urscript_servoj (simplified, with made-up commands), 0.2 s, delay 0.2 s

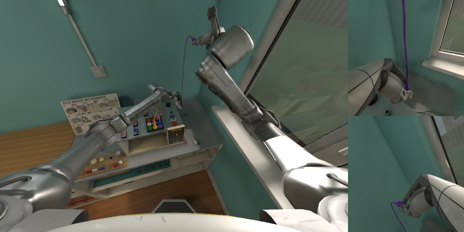R joints 54 27 -30 127 1 -98 115, 678 -98 1479, 71 58 -39, 67 -72 16, 1, tips 16 38 135, 17 61 135, 7 48 69, -11 46 61. L joints 49 20 -44 80 56 -52 34, 724 -49 1070, -20 -48 -85, -91 42 -2, 8, tips 16 -34 134, 16 -70 135, 6 -47 80, -11 -43 71. Torso joints 940. Base. Head 0 49. Camera 136 -1 1636, 66 0 -75, 0 -100 0
right: servoj([0.9425, 0.4766, -0.5175, 2.2137, 0.0093, -1.7055, 2.0153])
right: rq_move(252)
right: set_thumb([0.016, 0.038, 0.135])
right: set_index([0.017, 0.061, 0.135])
right: set_middle([0.007, 0.048, 0.069])
right: set_ring([-0.011, 0.046, 0.061])
left: servoj([0.8504, 0.3556, -0.7737, 1.3935, 0.9772, -0.9135, 0.6017])
left: rq_move(234)
left: set_thumb([0.016, -0.034, 0.134])
left: set_index([0.016, -0.070, 0.135])
left: set_middle([0.006, -0.047, 0.080])
left: set_ring([-0.011, -0.043, 0.071])
set_torso([0.940])
set_base([0.000, 0.000, 0.0000])
set_head([0.0008, 0.8499])

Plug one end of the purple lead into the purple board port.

right: rq_move(255)
right: set_thumb([0.015, 0.046, 0.132])
right: set_index([0.019, 0.053, 0.133])
right: set_middle([0.007, 0.048, 0.068])
left: servoj([0.8495, 0.3553, -0.7739, 1.3948, 0.9764, -0.9132, 0.6022])
left: rq_move(255)
left: set_thumb([0.017, -0.040, 0.134])
left: set_index([0.017, -0.064, 0.135])
set_base([0.000, 0.000, 0.0003])
set_head([-0.0014, 0.8499])
